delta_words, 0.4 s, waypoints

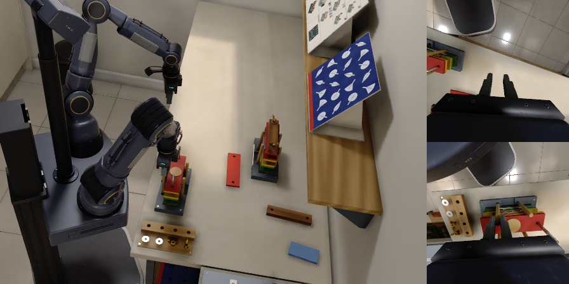R -8 1371 1128, 0 100 0, 11 0 99, 11. L -17 1293 1448, 0 100 0, -13 0 99, 24. Base. Camera 1535, 9 72 68, 99 -13 0

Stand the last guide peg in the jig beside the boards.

R down 4 tipaway 0 close 11 L right 0 B500500500
